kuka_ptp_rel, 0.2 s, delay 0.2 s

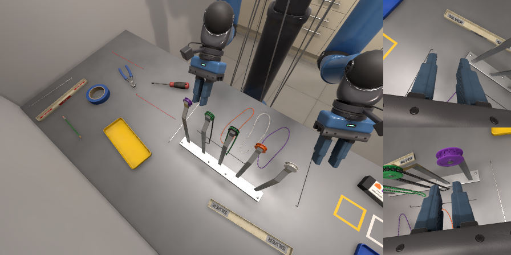R joints -13 0 135 -6 -97 -156, 499 -141 258, 63 4 -78, -17 -97 -19, 17. L joints -4 3 130 -12 -95 -167, 529 233 251, 62 16 -77, 25 -97 0, 30. Torso joints 779. Base. Camera 785 4 712, -37 -25 -90, -45 89 -6

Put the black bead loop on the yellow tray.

R: PTP_REL {A1 -3.28, A2 1.93, A3 -0.96, A4 -3.37, A5 -0.87, A6 -3.57}
L: PTP_REL {A1 -0.09, A2 -0.03, A3 0.09, A4 -0.08, A5 -0.05, A6 0.04}
